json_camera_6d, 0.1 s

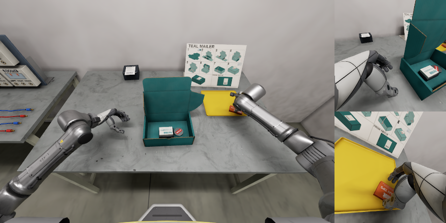R 446 -34 861, 0 66 75, 41 -69 60, 61, tips 12 12 134, 25 89 136, 7 89 135, -11 44 71. L -221 68 686, 57 56 60, -6 75 -65, 60, tips 12 -13 134, 25 -89 136, 6 -89 135, -12 -89 131. Base. Head 0 49. Camera 669, 0 -65 -76
{"right": {"position": [0.446, -0.034, 0.861], "rotation": [-0.912, -0.308, 0.273, 0.411, -0.688, 0.598], "gripper": 0.061, "thumb": [0.012, 0.012, 0.134], "index": [0.025, 0.089, 0.136], "middle": [0.007, 0.089, 0.135], "ring": [-0.011, 0.044, 0.071]}, "left": {"position": [-0.221, 0.068, 0.686], "rotation": [0.819, -0.337, -0.464, -0.061, 0.753, -0.655], "gripper": 0.060, "thumb": [0.012, -0.013, 0.134], "index": [0.025, -0.089, 0.136], "middle": [0.006, -0.089, 0.135], "ring": [-0.012, -0.089, 0.131]}, "base": [0.000, 0.000, 0.000], "head": [0.000, 0.856]}

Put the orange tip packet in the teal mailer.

{"right": {"position": [0.445, -0.022, 0.874], "rotation": [-0.911, -0.309, 0.272, 0.412, -0.690, 0.596], "gripper": 0.061, "thumb": [0.012, 0.012, 0.134], "index": [0.025, 0.089, 0.136], "middle": [0.007, 0.089, 0.135], "ring": [-0.011, 0.044, 0.070]}, "left": {"position": [-0.221, 0.068, 0.686], "rotation": [0.819, -0.337, -0.465, -0.061, 0.754, -0.655], "gripper": 0.060, "thumb": [0.013, -0.013, 0.134], "index": [0.025, -0.089, 0.136], "middle": [0.006, -0.089, 0.136], "ring": [-0.012, -0.089, 0.131]}, "base": [0.000, 0.000, 0.000], "head": [0.002, 0.856]}
